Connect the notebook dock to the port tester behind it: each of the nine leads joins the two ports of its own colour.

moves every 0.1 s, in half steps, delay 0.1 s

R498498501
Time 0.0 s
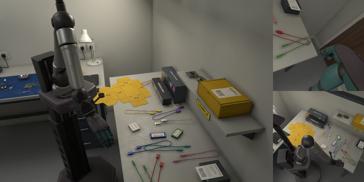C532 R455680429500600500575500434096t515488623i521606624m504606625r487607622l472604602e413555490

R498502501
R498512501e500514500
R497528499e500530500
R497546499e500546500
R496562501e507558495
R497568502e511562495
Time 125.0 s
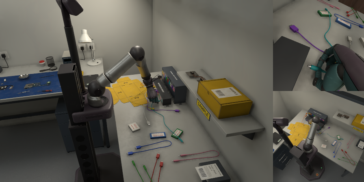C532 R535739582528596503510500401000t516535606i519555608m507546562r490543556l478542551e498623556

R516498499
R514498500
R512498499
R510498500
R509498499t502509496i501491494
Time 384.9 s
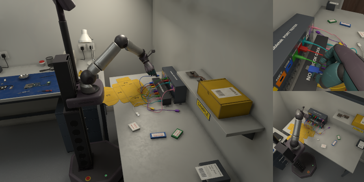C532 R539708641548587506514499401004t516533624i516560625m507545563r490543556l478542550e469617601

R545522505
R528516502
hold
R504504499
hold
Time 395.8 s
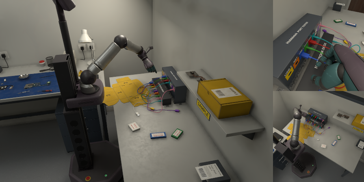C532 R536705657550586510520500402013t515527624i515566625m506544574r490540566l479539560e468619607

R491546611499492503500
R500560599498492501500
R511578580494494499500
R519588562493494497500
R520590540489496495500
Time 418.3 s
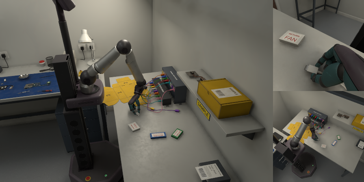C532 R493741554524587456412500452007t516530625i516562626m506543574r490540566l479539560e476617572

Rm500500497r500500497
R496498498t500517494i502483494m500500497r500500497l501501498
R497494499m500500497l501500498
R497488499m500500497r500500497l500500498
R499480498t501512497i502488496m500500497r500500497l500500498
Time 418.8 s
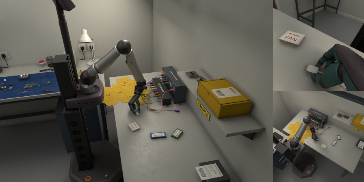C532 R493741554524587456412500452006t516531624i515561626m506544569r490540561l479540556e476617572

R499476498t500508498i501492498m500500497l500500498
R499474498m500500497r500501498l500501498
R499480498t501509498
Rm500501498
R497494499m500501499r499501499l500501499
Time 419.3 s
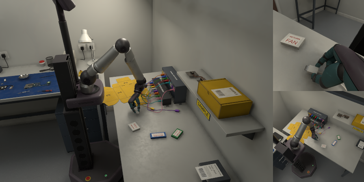C532 R493737554524587456412500452007t516531625i515561626m506544565r490541558l479540553e473614572

hold
hold
hold
R498492501500496500500
R498484504500492500500
R498470511500482500500
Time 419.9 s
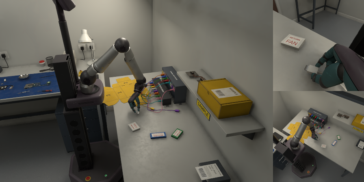C532 R493736554524587456413499451007t516531625i515562626m506545564r490542557l478541552e473614572

R497456517500472500500
R498440526500462500500
R497428531500456500500
R500424536500452500500
R506426540500450500500
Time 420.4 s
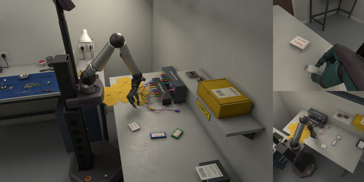C532 R493726559533587462425500434007t516531625i515562626m506545564r490542557l478541552e465606574

R516432547500448500500
R527438554500448500500
R537446562500448500500
R544450567500448500500
R548454569500448500500
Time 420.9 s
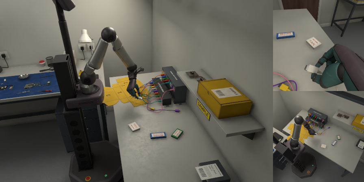C532 R498713569543587476452499412007t516531625i515562626m506545564r490542557l478541552e452597576

R550454570501450497500
R555458569501450497500
R564464568500452500500
R577474566498456501500
R593484565498462501500
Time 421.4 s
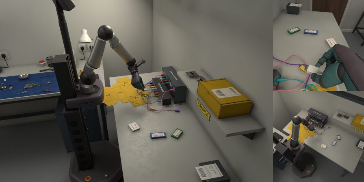C532 R509705584549587492484499401007t516531625i515562626m506545564r490542557l478541552e447594577

R609496563498466501500
R621504563498470501500
R626510559497472502500t501508498m500500501r500501501l501500501
R626514557496474501500t502509498i502490497r500501500
R619518549497478499500t502511497i502489496m500500499l501500500
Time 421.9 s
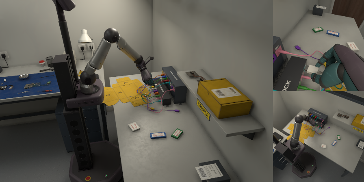C532 R531705597548588501506498400007t516531625i515562626m506545565r490542558l478542552e456599579

R607522543497482499500t502512497i502488496r500501499l500500499
R588526529499488498500t501514496i502487496r500501498
R568528518499492498500t501516495i502486495l500500499
R546524510i502485495m500500499
R529518504t500511497i501489497
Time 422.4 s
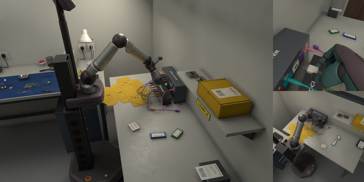C532 R550710605548588504516496401007t517531625i516561626m507545563r490543556l478542551e468610583

R516510501t500507498i501492498
Rm500500501r500500501l500500501
Rm500500502
Rr500499501
hold
hold
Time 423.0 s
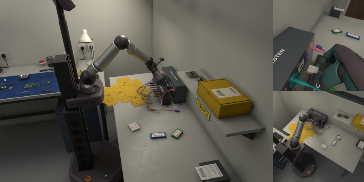C532 R553712605548588504517496402007t517531625i515561626m507545564r490542557l478542552e471613584

R503500501503498498500
R508500502505498497500
R513500501506496498500
R514498500506498498500
R513498498
R509498499
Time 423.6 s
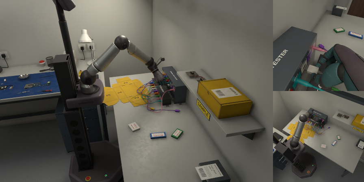C532 R555712606549587508518498402007t517531625i515561626m507545564r490542557l478542552e471613584

hold
R503498501
Rt502509498i502490497
Rt502511497i502489496r500501500
R502498499t502512497i502487496m500500499r500501499l501500499
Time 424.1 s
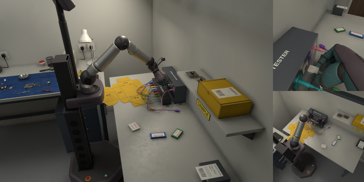C532 R556712606549587508518499402007t516531625i515561626m507545564r490542557l478542552e472614583

Rt502514496i502486495
Rt503518494i503482493
Rt504529489i505472487
R503498501t505535485i507467483
R504498499t505535484i507466483
R506498501499502498500
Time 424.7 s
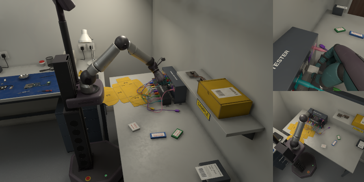C532 R556712606549587508518499402006t516532624i516561625m507545564r490543556l479542551e472614583

R506498501501502497500m500500499
R507500500501504494500
R508502502502504489500
R508504502504504485500
R508506502504502481500
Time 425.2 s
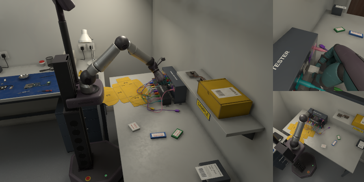C532 R556712606551586507516499401005t514533624i515561626m507545563r490543556l479542551e472614584

R508508502504502478500t508533485
R508508502505502475500
R511508502504500478500
R511506502503500483500
Rt505534484
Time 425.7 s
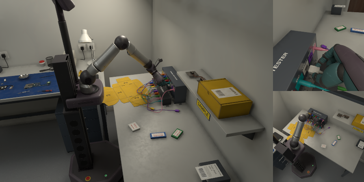C532 R556713606562578508514499401005t514533624i515561626m507545563r490543556l479542551e472615587

hold
hold
hold
hold
hold
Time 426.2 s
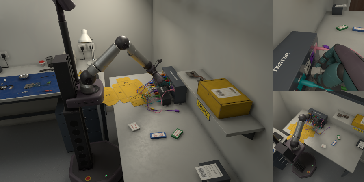C532 R558714607565576508514499401004t508534623i515561626m507545563r490543556l479542551e472615588

hold
hold
hold
hold
hold
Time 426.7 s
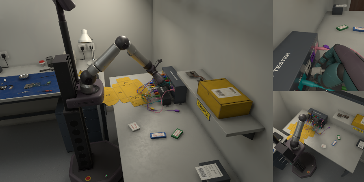C532 R558714607565576509514499401004t508534623i516561626m507545563r490543556l478542551e472615588

hold
Rt511535484i507465482
hold
hold
hold
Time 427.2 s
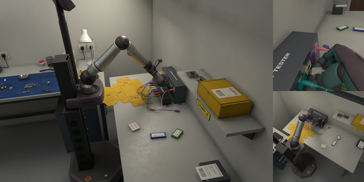C532 R558714607565576509514499401004t507534623i516560626m507545562r490543556l478542551e472615588

Rt512532487i505468485r500500499
Rt512524492i504476490
Rt511517496i502482494m500501499r499501499l500501499
hold
Rt509520495
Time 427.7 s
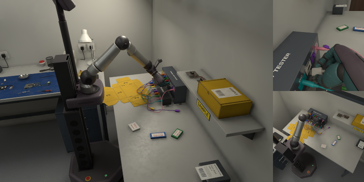C532 R558714607565576509514499401005t507532624i515560626m507545562r490543556l478542551e472615588

Ri503481493m500500501
Rt508524492i504477491l500499500
Rt507522493i503479492
Ri502479492
Rt509525491i501476489
